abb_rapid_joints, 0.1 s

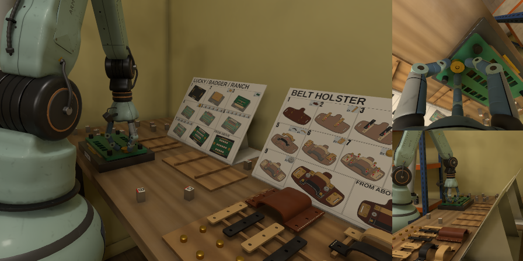R joints -42 8 139 -14 28 -47, 214 208 65, 1 -1 -100, -18 98 -1, 32, tips 0 -23 146, 21 12 147, -21 12 147. Torso joints 259. Base. Camera -66 -531 337, 59 76 -27, 80 -60 3
MoveAbsJ [-42.3,7.8,138.6,-13.6,27.9,-46.5], vmax, fine, tool0;
g_MoveTo 31.9;
Set_thumb [0.0,-23.3,146.4];
Set_index [21.3,12.3,146.7];
Set_middle [-20.8,12.0,146.8];
Set_torso [259.3];
Set_base [0.0,0.0,0.0];

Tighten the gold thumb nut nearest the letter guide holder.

MoveAbsJ [-42.1,8.7,138.9,-14.2,26.7,-46.1], vmax, fine, tool0;
g_MoveTo 23.2;
Set_thumb [0.0,-18.3,146.4];
Set_index [16.3,9.3,146.7];
Set_middle [-15.8,9.0,146.8];
Set_base [0.0,-0.1,0.0];
